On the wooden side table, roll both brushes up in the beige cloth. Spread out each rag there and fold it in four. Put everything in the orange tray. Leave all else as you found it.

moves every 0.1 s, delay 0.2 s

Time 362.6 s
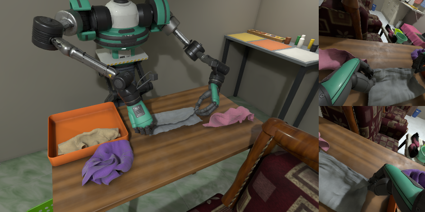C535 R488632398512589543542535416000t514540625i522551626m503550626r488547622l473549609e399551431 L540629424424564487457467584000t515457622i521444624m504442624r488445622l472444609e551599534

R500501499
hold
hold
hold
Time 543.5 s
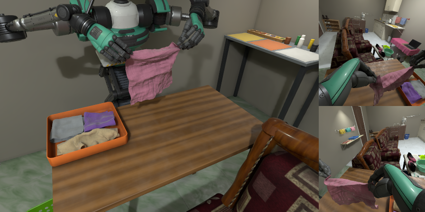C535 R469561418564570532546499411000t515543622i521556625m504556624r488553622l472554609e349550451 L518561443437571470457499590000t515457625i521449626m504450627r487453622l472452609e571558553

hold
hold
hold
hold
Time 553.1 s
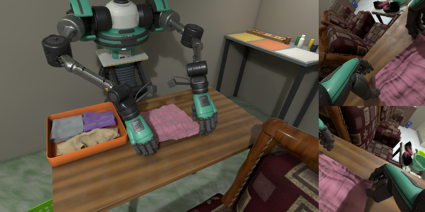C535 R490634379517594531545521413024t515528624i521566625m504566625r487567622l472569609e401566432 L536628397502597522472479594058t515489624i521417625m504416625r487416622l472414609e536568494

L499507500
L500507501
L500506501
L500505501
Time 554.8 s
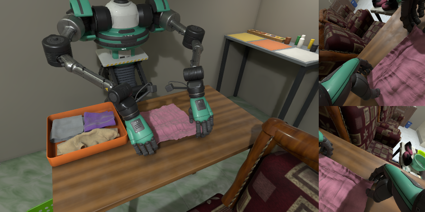C535 R490634379517594531545521413024t515528624i521566625m504566625r487567622l472569609e401566433 L534634402503597522472479594058t515489624i521417625m504416625r487416622l472414609e541570498

hold
Li500501500
hold
Rt500501500i500501500r500497500l500497500 L500501500t500497500m500501500r500504500l501505500
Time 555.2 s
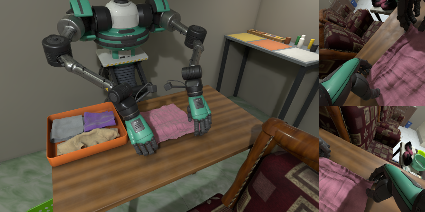C535 R490634379517594531545521413024t515528624i521566625m504566625r487567622l472569609e401566432 L533634404503597522472479594058t515489624i521416625m504416625r487416622l472414609e542570499

Rt500506499i500499500m500499500r500495500l500495500 Lt501493500i500503500m501502500r500506500l501506500
Rt500501500r500499500l500499500 Lt501488499i500505500m501503499
Rt500502500i499500500r500498500l500498500 Lt501486499i500507500m500504500l500502500
Rt501505499i500498500m500498500 L501501500t500491499i500506500m500504500r500503500l500503500
Rt500498500i500501500m500501500r500501500l501500500 L501501499t499506501i500501500r501500500l499500500
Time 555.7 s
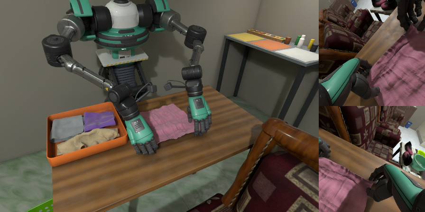C535 R490634379517594531545521413020t515531624i521566625m504566625r487564622l472566609e401566432 L533634404503597522472479594047t516481624i521420625m504419625r487422622l473420609e542570499

Rt500502500i500499500m500499500r500498500l501498500 L501500498t499507501i500502500m500504500r500502500l500502500
Rt500498501m500498500r500501500l500501500 L501501497r500501500l500501500
R500500499t500500501i500497501m500497500r500499500l500499500 L501501497t500498500i500503500m500505500r500504500l500504500
L501501497t500496500i500501500m500500499r500505500l500505500
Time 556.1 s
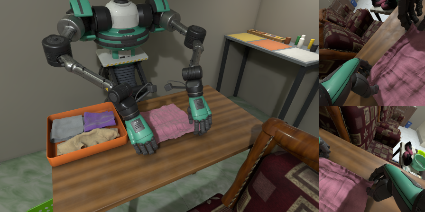C535 R490634379517594531545521413019t515532624i521566625m504565625r487563622l473564609e401566433 L533634403502597523472479594043t515482624i521425625m504423625r487423622l472421609e541570498

R501500499t500501500i500496500m500498500r500498500 L501501496t501491499i500503500m500501500r500505500l500505500
Rt500505499i500498499r500495500l500496500 L501501496t501487497i500505499m500502499r500504500l500504500
Rt500502500i500497500m500498500r500498500l500498500 L501501496t501490498i500503500m500503500r500503500l500503500
R500500499t500502500i500498500m501500500r500496500l500495500 L501501496t500492499i500504500m500504500r500503500l500503500
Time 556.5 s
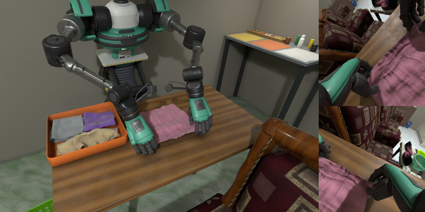C535 R490634378517594531545521413015t515532624i521562625m504562625r487562622l473564609e402566433 L534635402502597523472479594033t515476624i521430625m504425625r487429622l472427609e540570497

Rt500505498i500496499m500499499r500497500 L501500495t500497500i500502500r500503500l500503500
R500500499t500501500i500499500m500499500r500498500l500499500 L501500496t500495500i500503500m500504500r500503500l500503500
R500500499t500504499i500498499r500498500l500498500 L501500496t500497500r500504500l500504500
Rt500498502i500500501r500501500l500501500 L501500496t500495499i500503500m500504500
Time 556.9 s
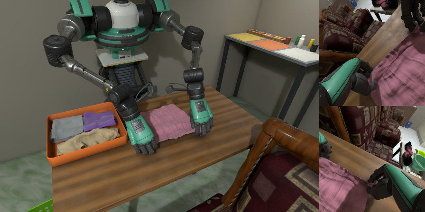C535 R490634378517594531545521413008t515536623i521558625m504561625r487557622l472559609e402566433 L534635400502597523471479593019t516466622i521435624m504430625r487432622l472431609e537570496

Rt500498500r500499500l500498500 L501500496t500495499i500503500m500504500r500504500l500503500
R500500500t500503500i500498500m500499500r500498500l500498500 L501500496i500503500r500503500l500503500
R501500499t500502500m500498500r500499500l500499500 L501500497t500496499i500503499m500503499r500503500l500503500
Rt500501500m499500500r500498500l500498500 L501500498t500497499i500503499m500503499r500503500l500503500
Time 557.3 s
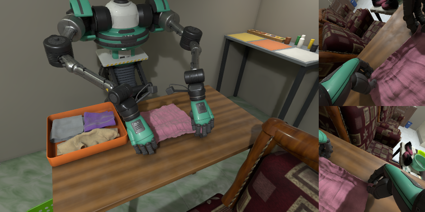C535 R490634378517594531545521413009t515535624i521558626m504560625r487557622l472558610e403566433 L535635399502597523471479593009t516461622i521439624m504434625r487437622l472435609e535570494

Rt500504498i500496499m500499499r500497500l500498500 L501500499
Rt500499500i500501500m500499500r500501500l500501500 Lt500498500
Rt500504499i500499500r500499500l500499500 Lm500501500r500501500l500501500
Rt500498502i500500501r500497500l500497500 Li500501500
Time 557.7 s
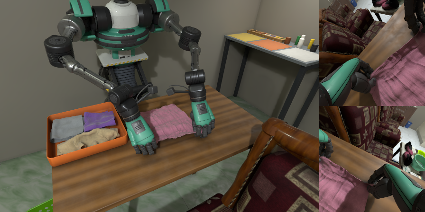C535 R490634378517594531545521413002t515539623i521555625m504559625r487554622l472556610e403566433 L535636398502597523472479594003t516458621i521442623m504437624r487440622l472438609e534570494

Rt500502501i500497501m500496500r500495500l500494500 L500500500t500498499m500502500r500502500l500502500
Rt500502501i500496500m500495500r500494500l501494500 L500500499i500502500
Rt500505500i500494499m500495500
Rt500506500i500494499m500495500r500497500 Lt500498500
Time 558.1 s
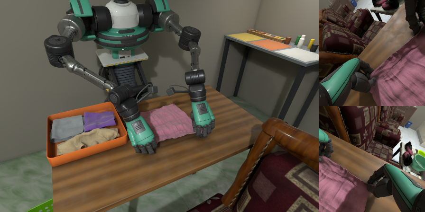C535 R490634378517594531545521413000t515540625i521554626m504555625r487550622l472551610e403566433 L535636397503597523471479593001t516457621i521442623m504439624r487442622l472440609e534570493

Rt500506500i500494499m500495500 Lm500501500
Rt500507499i500494498m500495500 Li500502500r500501500l501501500
Rt500506498i500495498m500499499 Lt500497499
Rt501513496i499491497m501496498 Li500503499m500502500l500502500
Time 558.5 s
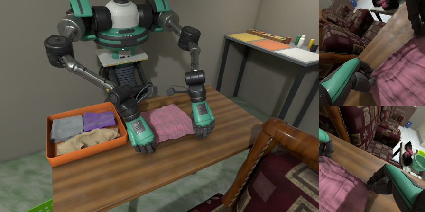C535 R490634378517594531545521413000t515540626i522552626m504551626r487547622l473549610e403566433 L535636397503597523472479594000t516457621i521443624m504440624r487442622l472440609e534570493

Rt501518494i498489496m501495497 Lr500501500
Rt502519494i498488496m501494498
Lr500501500
Rt502519494 Lt500497499
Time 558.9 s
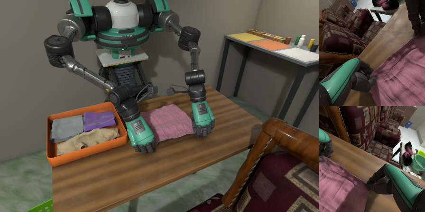C535 R490634378517594531545521413000t514541626i521552626m504551626r487547622l473549610e403566433 L535636397503597523472479594000t516457621i521443624m504441624r487444622l472442609e534570493

hold
Ri499489496
hold
Rm500494497 Li499503500
hold
Lt500496499m500501500
Li500504499r500501500l500501500
Lm500502500
Lt500495499
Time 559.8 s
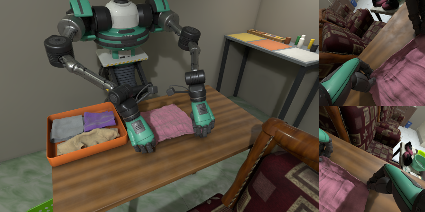C535 R490634378517594531545521413000t514542626i522550626m504551626r487547622l473549610e403566433 L535636397503597523472479594000t516457622i521444625m504442624r487445622l472443609e534570493

R499497500 L500497501499500501500r500501500l501501500
R499493501 L500492502499499502500t500494498i500505498
R499489501499501500500 L501487503498498503500m500502500r500502500l500502500
R499486502 L501484503497497503500t500494498
R498484502498500499500 L500482504497497503500
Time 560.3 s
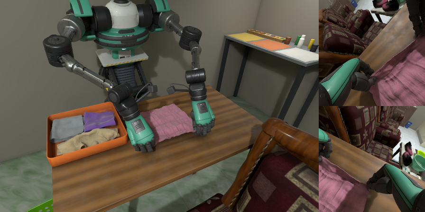C535 R490632378517594530544520413000t514542626i522550626m504550626r487547622l473549610e402565432 L535633398500598521471480593000t516456622i521443625m504443625r487446622l473444609e537570495

R498483503 L499481505497497504500
R497484504498500499500 L499482506496497505500i499506498m500502499
R497483506498500499500 L499483507495497505500e518495513
R496483508497500498500 L498484509495497505500e519495515
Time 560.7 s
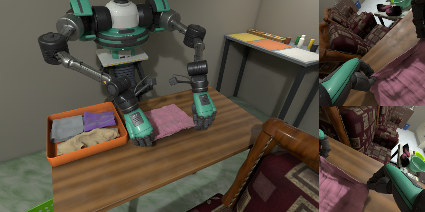C535 R489626379518594528544518412000t514542626i522550626m504550626r487547622l473549610e398563432 L535626399494599516468483593000t516456622i521443625m504443625r487447622l472445609e543568499

R496483510497500498500 L496483511495497505500
R494485511496500498500 L495485512494497505500
R494484512496500498500 L495485513493496505500
R493486514496500498500 L495486514493496504500
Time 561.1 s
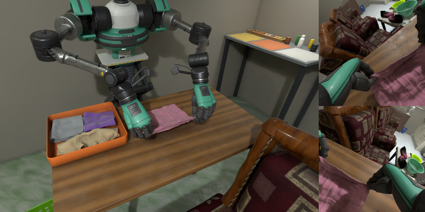C535 R488619382521595523544512411000t514542626i522550626m504550626r487547622l473549610e391560432 L533619403487599508465488593000t516456622i521443625m504443625r487447622l472445609e550567506

R493487515495500498500e480492503 L494487516493497504500
R492489516495499497500e479493504 L493489517493498503500
R491489517495499497500 L492490519492497503500
R490491518494500497500 L491491520492497502500
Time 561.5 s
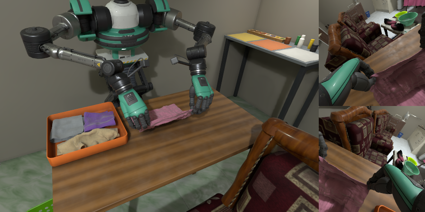C535 R485614388524596517545504411000t514541626i522550626m504550626r487547622l473549610e383557433 L530614409482598497461496592000t516456622i521443625m504443625r487447622l472445609e557567514

R490493519494500497500 L490493520492498502500
R490496519494500497500 L490496520493498500500
R490499519494500497500 L491499520493498499500
R490501519494500496500 L491501520493498498500
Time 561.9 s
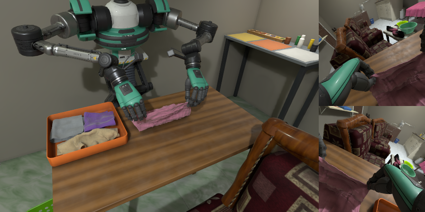C535 R482611394527596510545496411000t514541626i522550626m504550626r487547622l473549610e376557435 L527611415480597486458505591000t516456622i521443625m504443625r487447622l472445609e561568522

R490502520493500496500 L490502520493498498500
R490502520493500497500 L490502521493498498500e506503517
R490503519494500497500e484502508 L490503520494499497500e505502516
R491504518494499497500 L491504519494500497500e504503515
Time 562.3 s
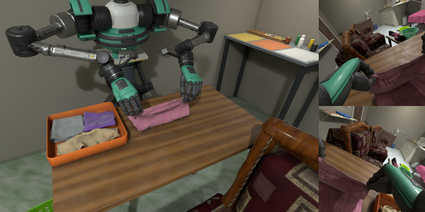C535 R478612402533595499544484412000t514541626i522550625m504550626r487547622l473549610e367559439 L523612424484595474456516588000t516456622i521443625m504443625r487447622l472445609e565571532

R491505518494499497500 L491505518494500497500
R491508518495500497500 L491508518495500497500
R491509516495500497500 L491508517495500497500
R492510515495500497500 L492511516495500498500
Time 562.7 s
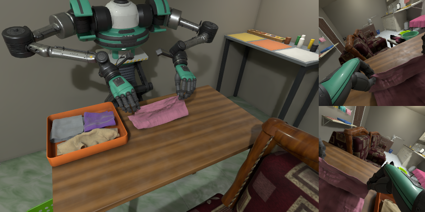C535 R474614409537593492544475414000t514541626i522549625m504550626r487547622l473549610e361561442 L519614431488593466456526586000t516456622i521443625m504443625r487447622l472445609e566573537

R493511514495500498500 L492512515495500498500
R494511513496500498500 L493511513496500498500
R494512512497500498500 L494511512497500498500
R494512512497500498500 L495511511497500499500
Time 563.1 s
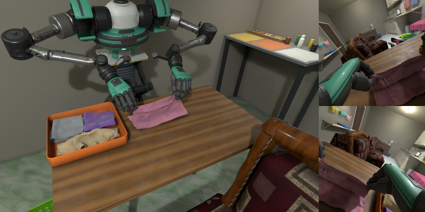C535 R472618414539591486543468415000t514541626i522549625m504550626r487547622l473549610e358563445 L516618436491591461457532584000t516456622i521443625m504443625r487447622l472445609e566576541

R494512511497500499500 L495512511497500499500
R495511509498500499500 L495511509
R496509507 L496509507499500499500
R498506504499500500500 L498506505
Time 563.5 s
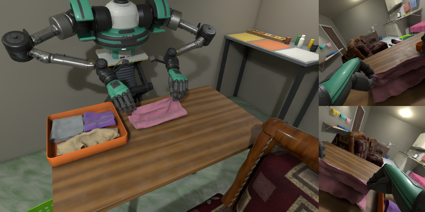C535 R469622419541589482542464417000t514541626i522549625m504550626r487547622l473549610e356566447 L514622440492590457458536583000t516456622i521443625m504443625r487447622l472445609e566579545

R499503502
hold
L500500500499500500500
hold
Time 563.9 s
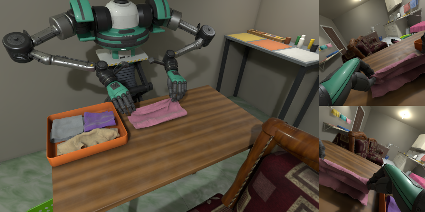C535 R469625420542589481542463417000t514541626i522549625m504550626r487547622l473549610e356568448 L513625442493590456458537583000t516456622i521443625m504443625r487447622l472445609e565580546

hold
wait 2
R499502502499501502500 L499502501
R499504504497502505500 L498504503
R498507506496503507500e511502493 L498506504500500501500
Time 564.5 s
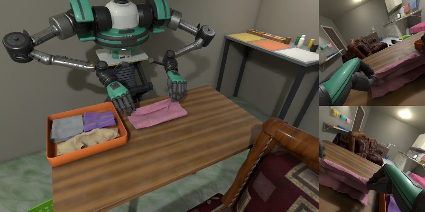C535 R469625420542589481542463417000t514541626i522549625m504550626r487547622l473549610e356568447 L513625442493589456458538583000t516456622i521443625m504443625r487447622l472445609e565580546

R498507506495504509500e513503492 L498507504
R498508506495504509500 L498508503
R499508506496504508500 L497508503
R499509505496503508500 L498508503
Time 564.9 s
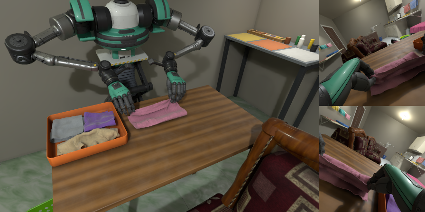C535 R468627422531591474542462417000t514541626i522549625m504550626r487547622l473549610e360569445 L513627443492589455458538583000t516456622i521443625m504443625r487447622l472445609e565581547

R499508504496503507500 L499507502
R499507504496503507500 L499507502e501500499
R499507503497503506500 L499507502
R499506502497503505500 L500505501
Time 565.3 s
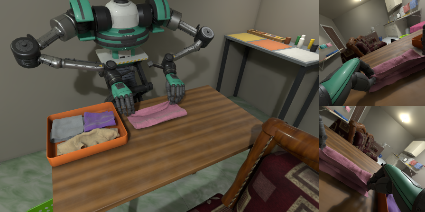C535 R467631424521593469542462418000t514541626i522549625m504550626r487547622l473549610e364572443 L512630444492589456458537583000t516456622i521443625m504443625r487447622l472445609e564583547

R499505502498502504500 L500504501
hold
hold
L500500500
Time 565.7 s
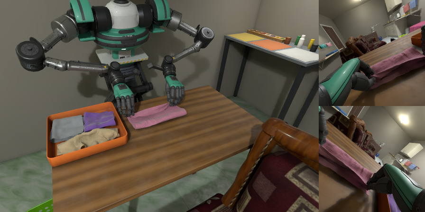C535 R466633425513592464542462417000t514542626i522550625m504550626r487547622l473549610e369575442 L511633445492589456458537583000t516456622i521443625m504443625r487447622l472445609e564583547

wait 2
R500495497502499497500 L501494498
R501489494504497494500 L503488496501500500500
R503483490505496492500 L504482493
R504481488506496492500 L505481491502500500500
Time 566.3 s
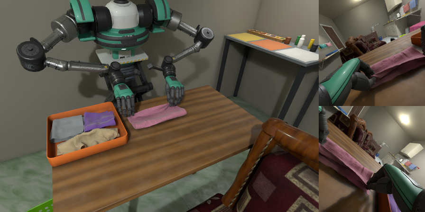C535 R466632424515593466542463417000t514542626i522550625m504550626r487547622l473549610e366573442 L512632444492589456458537583000t516456622i521443625m504443625r487447622l472445609e564582546

R505479486506497494500e489484502 L506481489502500501500
R506479485505498496500e494484499 L508481487503500501500
R508480483505499498500 L509482485504500501500
R509482482505499501500 L509482484505500502500
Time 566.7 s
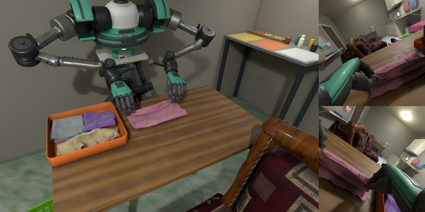C535 R469625420526593474542465416000t514542626i522549625m504550626r487547622l473549610e362568443 L514625440492590458458535584000t516456622i521443625m504443625r487447622l472445609e565579544

R510482480506500503500 L510482481506500503500
R510483479508500504500 L511483479507500504500
R511486477508500504500 L512486477508500504500e500486481
R512489477508500504500 L512490477508500505500
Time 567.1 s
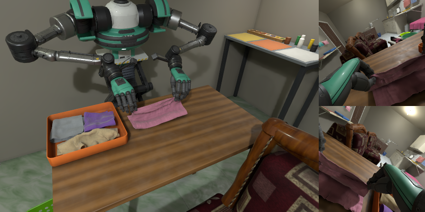C535 R472618412524595482543473414000t514542626i522550625m504550626r487547622l473549610e365563440 L517618433489593465457527586000t516456622i521443625m504443625r487447622l472445609e566575538

R512494477508500504500 L512494477508500504500
R511498477508500504500 L513498477508500504500
R511499476508500504500e522492491 L513500476508500504500
R512500476507500504500 L513500476507499504500
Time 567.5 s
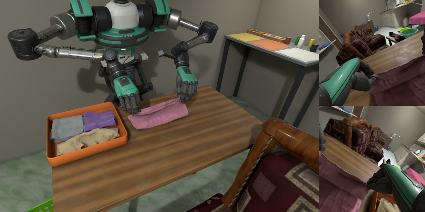C535 R477615404519598494545486412000t514542626i522550625m504550626r487547622l473549610e372561437 L522614424483596476456514588000t516456622i521443625m504443625r487447622l472445609e564571530

R512499476507500504500 L512500477507500504500
R511502478506500504500 L511501479506500503500
R510504478506500503500 L511505479506500503500
R510510479505500503500 L511509479506499503500
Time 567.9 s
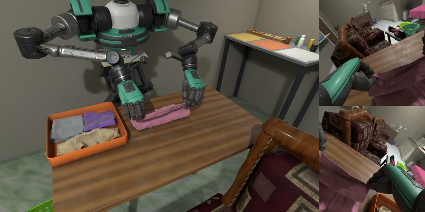C535 R482615394513599505545498411000t514542626i522550625m504550626r487547622l473549610e381559434 L526615415477596487455502589000t516456622i521443625m504443625r487447622l472445609e561570522

R509515479505501503500 L511515480505500503500e488500480
R509519481505501503500 L510518481504500502500
R507518485504500502500 L509518485503500501500
R505515490 L506515490503499501500
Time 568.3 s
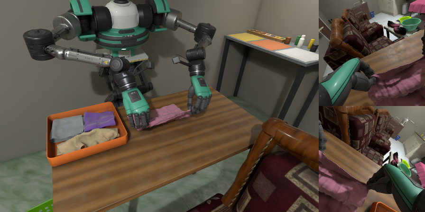C535 R485619386509599513545507411000t514542626i522550625m504550626r487547622l473549610e391561432 L530619407473596495455493589000t516456622i521443625m504443625r487447622l472445609e556570514

R501510496 L502511497501499500500
R499506501 L499506502499500499500
R497503504498500499500 L498504505497500499500
R497502507497500498500 L498502507497500499500
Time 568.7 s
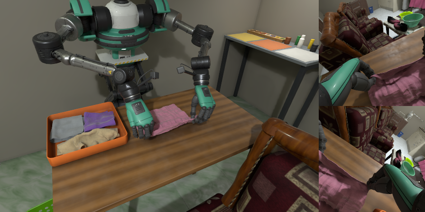C535 R487625383508599515545510411000t514542626i522550625m504551626r487547622l473549610e394563432 L532625404472596497455489589000t516456622i521443625m504443625r487447622l472445609e554572511

R495502509495500498500 L496502509496500498500
R494501511494500498500e485498501 L495500511495500497500
R492500514493500497500e481498502 L493501514494500496500
R491500516493500496500e479500504 L492500517493500496500
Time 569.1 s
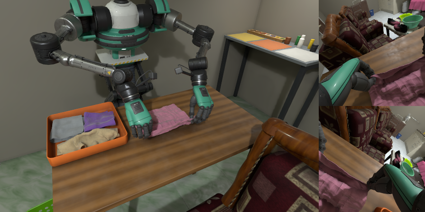C535 R486626386510599510545505411000t514542626i522550625m504550626r487547622l473549610e390563433 L531626406475596493455495589000t516456622i521443625m504443625r487447622l472445609e556573515

R490500518492500496500 L491499518492500496500
R490500519492500496500 L491499519491500496500
R490501519492500496500 L491501519492500496500
R490501518493500496500 L491501519492500497500
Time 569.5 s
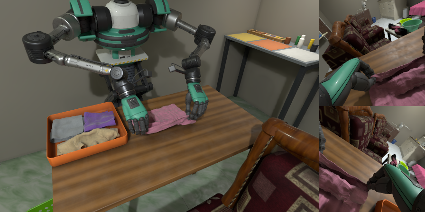C535 R483626391514599501545494411000t514542626i522550625m504550626r487547622l473549610e383563434 L528626411479597484455505589000t516456622i521443625m504443625r487447622l472445609e559574521

R490502519493500496500 L490501519492500497500
R490501520493500496500 L490501520493500496500e506504518
R490501520493500496500 L490501521493500496500e505504516
R490502520493500497500 L490501520493500497500e504505516
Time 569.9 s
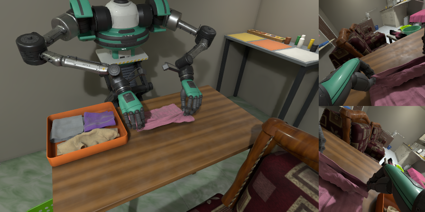C535 R479627399521597489544481412000t514542626i522549625m504550626r487547622l473549610e374567437 L524626420485595471456519588000t516456622i521443625m504443625r487447622l472445609e563577531

R490502519493500497500 L490503519494500497500e502506516
R491502519494499497500 L491502518494500497500
R491503518495499497500 L491502519495500497500
R491504518495500497500 L491503519495500498500
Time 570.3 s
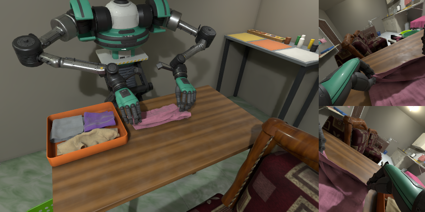C535 R475627406525595479543470415000t514542626i522549625m504550626r487547622l473549610e368569440 L520627427490592463457530585000t516456622i521443625m504443625r487447622l472445609e564580537

R491504517496500498500 L491503516496500498500
R491504515497500499500e493501504 L492504515
R492503514498500500500 L493504515499500499500
R493503514499501502500 L493504514
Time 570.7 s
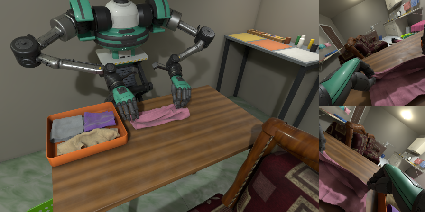C535 R472628413528592474542463417000t514542626i522549625m504550626r487547622l473549610e364571443 L517628434493590457458537583000t516456622i521443625m504443625r487447622l472445609e564582542

R494504514499502504500 L494503513
R495504514498502505500 L494503512
R495503511497502505500 L495503511
R496502509498502504500 L496502508
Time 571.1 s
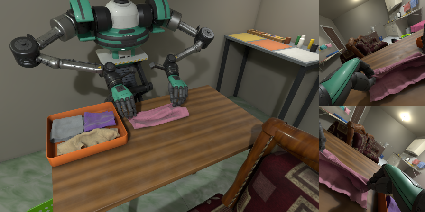C535 R469630419525592471542463417000t514542626i522549625m504550626r487547622l473549610e364572443 L514629439493590456458537583000t516456622i521443625m504443625r487447622l472445609e564583545

R498501505499501503500 L498501505
hold
hold
hold
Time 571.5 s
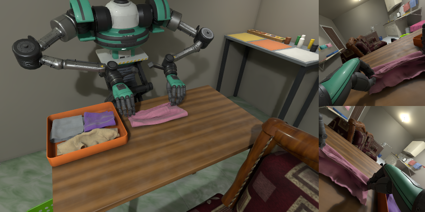C535 R468631422520593469542463417000t514542626i522549625m504550626r487547622l473549610e365573443 L513630442493590456458537583000t516456622i521443625m504443625r487447622l472445609e564584546

hold
R498500503499502500500 L500500501500501501500
R496500507499503500500 L499501502500502501500e502496501
R496501510499504501500 L499501503500503500500
R496501511499504501500 L498501503499503500500
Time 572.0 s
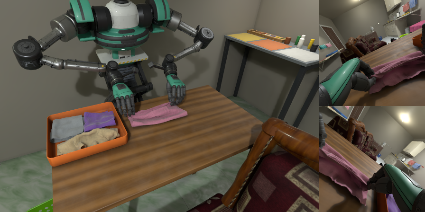C535 R467631423519593467541462417000t514542626i522549625m504550626r487547622l473549610e366574443 L512631443492590457459537583000t516456622i521443625m504443625r487447622l472445609e564583547

R496502511499504502500 L498501504499503500500
R496502510499504502500 L498502504500503500500
R496503509499505502500e508504497 L499502503500504500500
R497503508499505502500 L499502502500504501500
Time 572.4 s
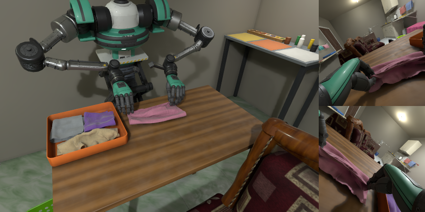C535 R465631427515593465537462415000t514542626i522549625m504550626r487547622l473549610e368576443 L512631444491589456463538585000t516456622i521443625m504443625r487447622l472445609e565582548

R498503507499504502500 L500503502500503501500
R498504506499503503500 L500503503500503501500
R498504505499503503500 L500503502
R499503503500503502500 L499502502499502501500
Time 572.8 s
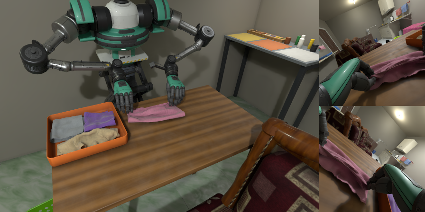C535 R464633430511592463533462414000t514542626i522550625m504550626r487547622l473549610e371578442 L511633445488589457467537587000t516456622i521443625m504443625r487447622l472445609e565581550

R499502502500502501500
hold
hold
hold
